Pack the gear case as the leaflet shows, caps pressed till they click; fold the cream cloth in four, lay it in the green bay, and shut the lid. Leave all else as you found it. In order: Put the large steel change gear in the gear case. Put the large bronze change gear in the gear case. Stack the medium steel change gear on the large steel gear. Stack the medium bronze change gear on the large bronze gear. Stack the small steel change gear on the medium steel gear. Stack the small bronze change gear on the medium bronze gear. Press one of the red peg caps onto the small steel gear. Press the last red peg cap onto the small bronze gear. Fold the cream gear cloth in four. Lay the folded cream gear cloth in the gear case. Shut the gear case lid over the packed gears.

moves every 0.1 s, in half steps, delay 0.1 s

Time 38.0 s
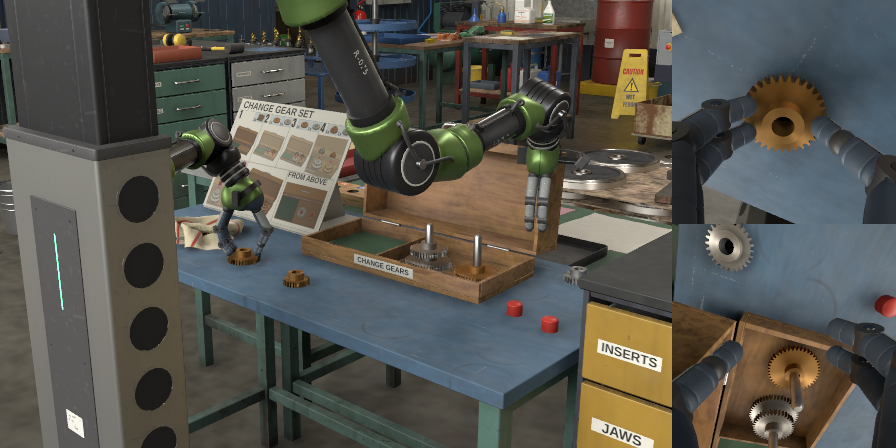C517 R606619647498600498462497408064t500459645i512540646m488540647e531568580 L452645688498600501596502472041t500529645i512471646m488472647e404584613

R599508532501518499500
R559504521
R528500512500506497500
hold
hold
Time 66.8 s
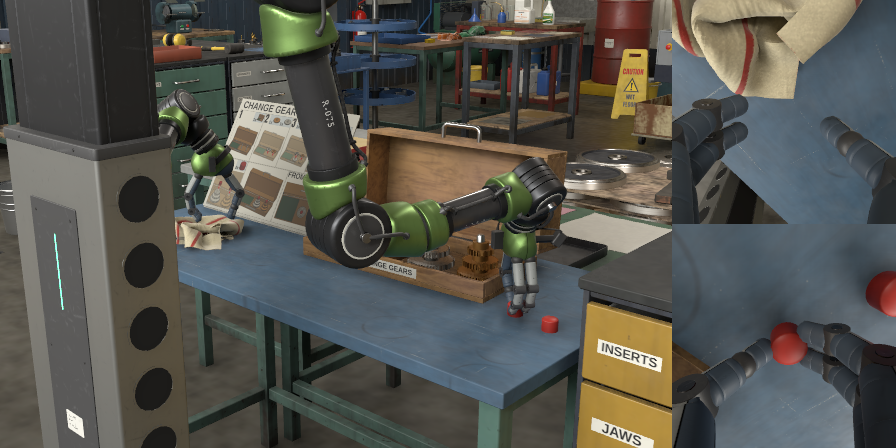C517 R580646610500600498518498402016t500485644i512518646m488518647e505594556 L434631709498600500599502512054t500536645i512465647m488465647e409596624

R490432521t500525487
R477402542500498500500
R464388572500494500500
R446392603500490500500
R435408628501488501500
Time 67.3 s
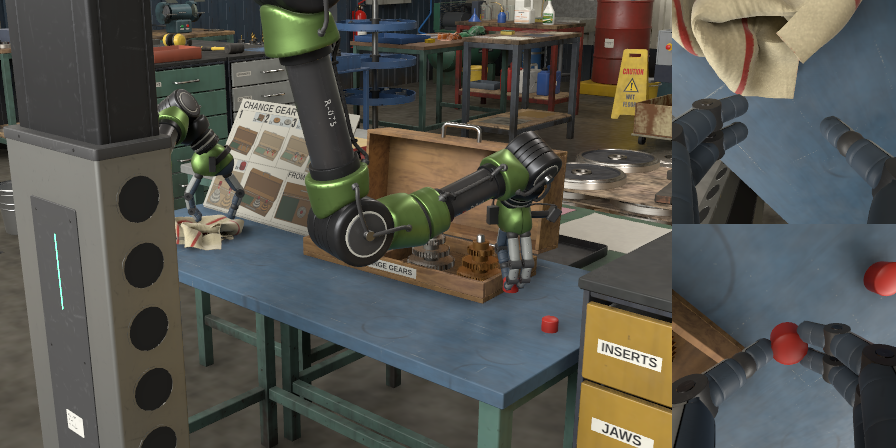C517 R575629619501600498520498402016t500485644i512518646m488518647e507594559 L434631709498600500599502512054t500536645i512465647m488465647e409596624

R424424646501486501500
R421440654501486501500
R419458660500484500500
R417476662501484501500
R417492659501484501500
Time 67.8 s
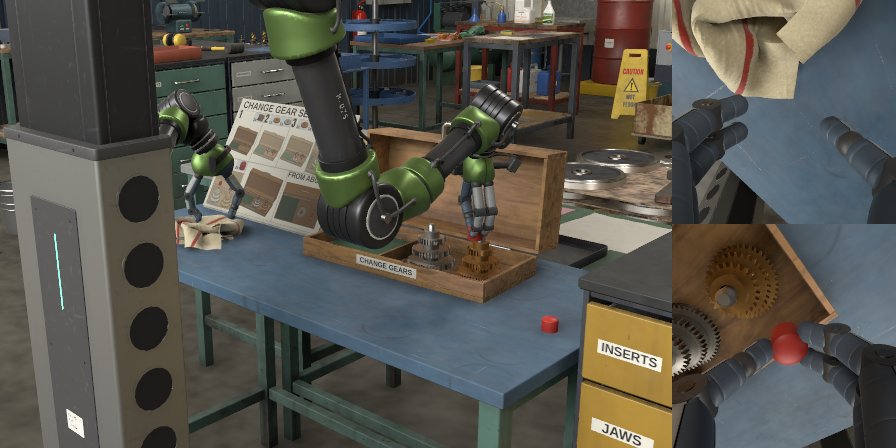C517 R562619646501600497528497404016t500485644i512518646m488518647e511590573 L434631709498600500599502512054t500536645i512465647m488465647e409596623

R424502643501486501500
R438506617503488500500
R458504580
R475502544
hold
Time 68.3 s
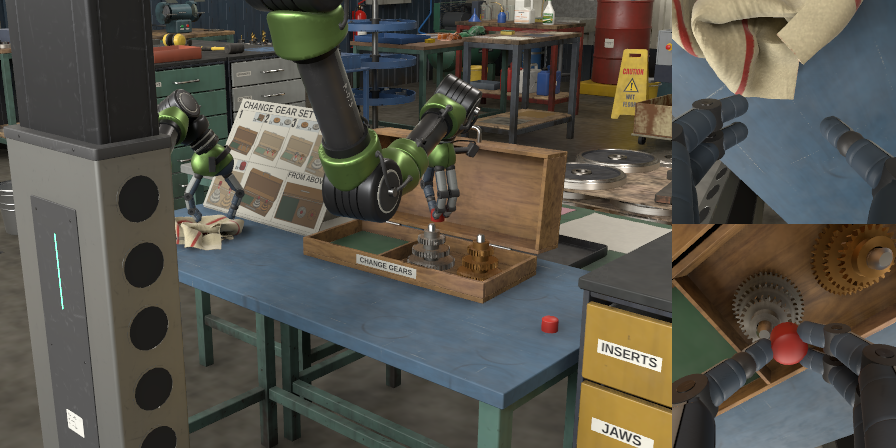C517 R550619670501600498536498407016t500485644i512518646m488518647e511586585 L434632709498600500599502512054t500536645i512465647m488465647e409596623

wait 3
Rt500524488m500474488
hold
hold
R501498496
hold
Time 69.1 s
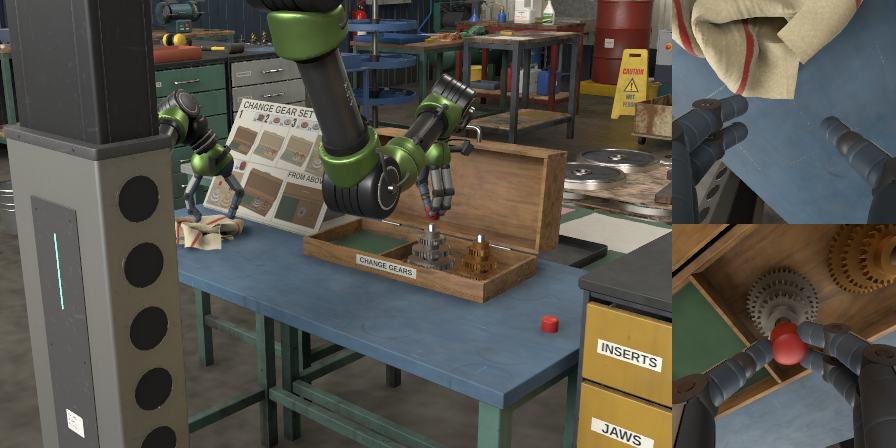C517 R549619672501600499536498407016t500485644i512518646m488518647e511585585 L434631709498600500599502512054t500536645i512465647m488465647e409596623

hold
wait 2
R496512501
R491524503
R491534503
R494538500
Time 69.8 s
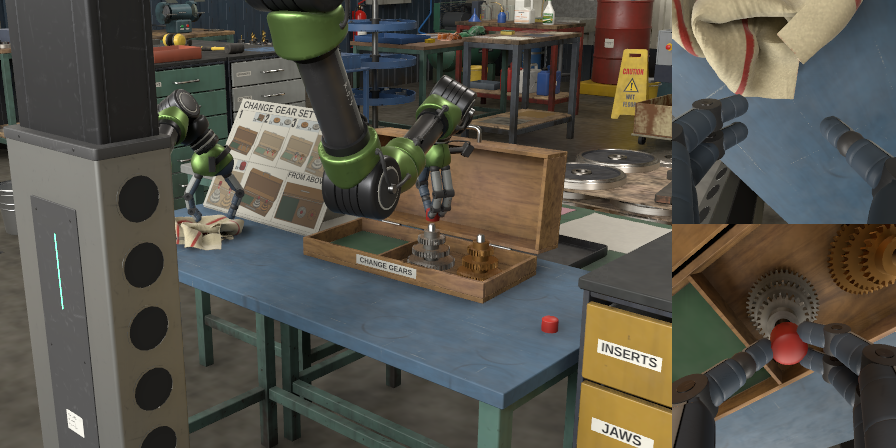C517 R549621672501600499536498407016t500485644i512518646m488518647e511586585 L434631709498600500599502512054t500536645i512465647m488465647e409596623

R497536500
R497536497t500524489i500476489
R497532497
R496532496
R497532497 L500500500
